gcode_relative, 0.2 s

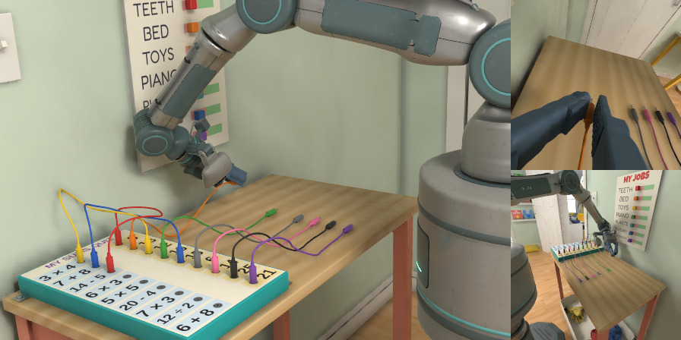R 562 -321 93, -53 -63 -57, -80 60 8, 10. Base. Camera 187 1064 535, 23 -93 -29, -97 -22 -5

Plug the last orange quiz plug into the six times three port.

G91 G1 X-6.8 Y14.8 Z22.4 A3.3 B-2.4 C-7.2 S0.0
